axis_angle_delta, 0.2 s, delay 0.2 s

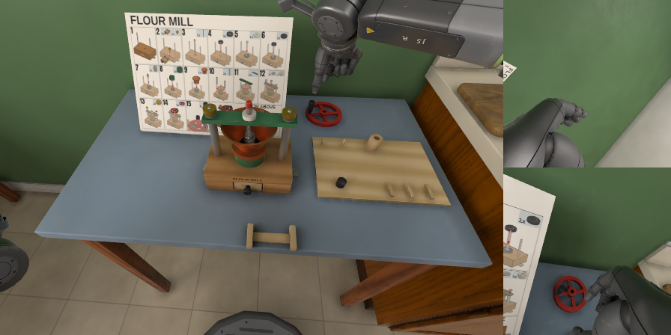R 646 -125 972, 5 9 -100, 86 -51 0, 24, tips 15 20 124, 15 74 125, 6 43 74, -10 40 66, -21 40 59. L 309 442 1122, 0 0 100, -97 -26 0, 96, tips 15 11 123, 21 -104 125, 4 -105 125, -12 -105 122, -28 -103 103. Base. Head 4 45. Camera 133 7 1291, 61 4 -79, 6 -100 -1

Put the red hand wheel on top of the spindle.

right position: 7.8 -4.6 -5.5; rotation: 0.46 -0.28 -0.84 6.9; gripper: 2.4; thumb: 0.0 0.0 0.0; index: 0.0 0.0 0.0; middle: 0.0 0.0 0.0; ring: 0.0 0.0 0.0; little: 0.0 0.0 0.0
left position: 0.0 0.0 0.0; rotation: 0.14 -0.98 0.16 0.1; thumb: 0.0 0.0 0.0; index: 0.0 0.0 0.0; middle: 0.0 -0.1 0.0; little: 0.0 0.0 0.1
base: 0.0 0.0 0.0
